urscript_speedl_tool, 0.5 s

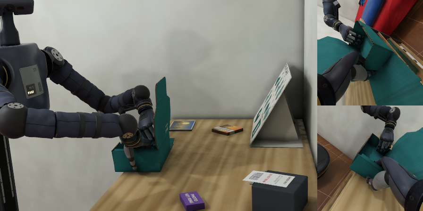R -109 488 1339, 3 99 16, 17 -16 97, 11, tips 15 39 121, 21 65 125, 4 66 125, -13 66 121, -28 66 110. L -47 486 1555, 42 90 -11, 23 2 97, 0, tips 12 -42 124, 20 -54 126, 4 -53 124, -12 -52 121, -29 -51 109. Base. Camera 510, -1 21 98, 100 6 0

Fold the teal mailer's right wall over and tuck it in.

speedl(in_tool([-0.001, -0.003, -0.001, -0.12, 0.00, 0.01]), a=5) # right
rq_move(255) # right
set_thumb([-0.001, -0.003, 0.003]) # right
set_index([0.000, 0.000, 0.000]) # right
set_middle([0.001, -0.002, -0.002]) # right
set_ring([0.002, -0.002, 0.000]) # right
set_little([0.002, -0.005, -0.002]) # right
speedl(in_tool([0.000, 0.000, 0.000, 0.00, 0.00, 0.00]), a=5) # left
rq_move(255) # left
set_thumb([0.000, 0.000, 0.000]) # left
set_index([0.000, 0.000, 0.000]) # left
set_middle([0.000, 0.000, 0.000]) # left
set_ring([0.000, 0.000, 0.000]) # left
set_little([0.000, 0.000, 0.000]) # left
set_base([0.000, 0.000, 0.002])
